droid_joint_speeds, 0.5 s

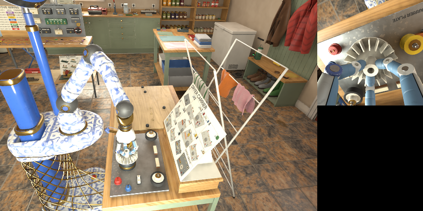R joints -1 29 -54 109 26 56 -104, 368 -288 109, -3 -2 -100, 78 62 -3, 20, tips 0 -17 145, 17 9 145, -16 10 145. Torso joints 528. Base. Camera 387 -970 837, 16 82 -56, 99 -17 4

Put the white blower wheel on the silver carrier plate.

[0.05, 0.05, 0.07, 0.04, 0.06, -0.09, -0.04, 0.82, 0.000, -0.039, 0.017, 0.048, 0.027, 0.026, -0.044, 0.024, 0.022, 0.000, 0.000, 0.000, 0.000]
